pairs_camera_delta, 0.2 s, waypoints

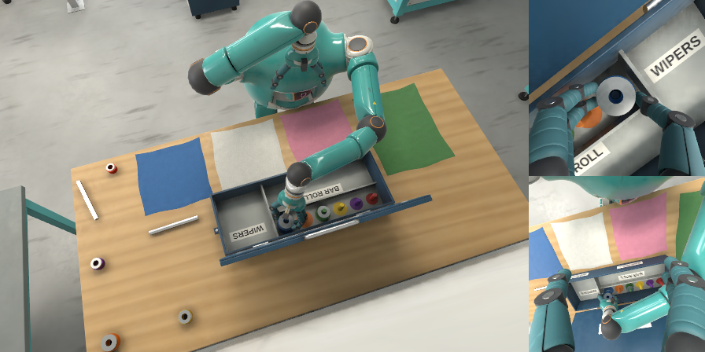R 101 -277 995, 2 39 92, 99 -11 3, 126, tips 0 -75 146, 12 74 147, -12 74 147. L 74 151 1146, -11 67 74, -92 -35 18, 47, tips 0 32 145, 12 -33 146, -12 -32 147. Base. Camera 1180, -2 -39 -92

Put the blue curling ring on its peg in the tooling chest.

R: position x=+0 y=+0 z=+0 | L: position x=+0 y=+4 z=+8 rotation rx=+0.0 ry=+0.0 rz=+0.0 grip=-15 thumb thumb_x=+0 thumb_y=-16 thumb_z=-5 index index_x=+0 index_y=+14 index_z=-3 middle middle_x=+0 middle_y=+14 middle_z=-3 | base forward=+0 left=+0 turn_left=+0.0
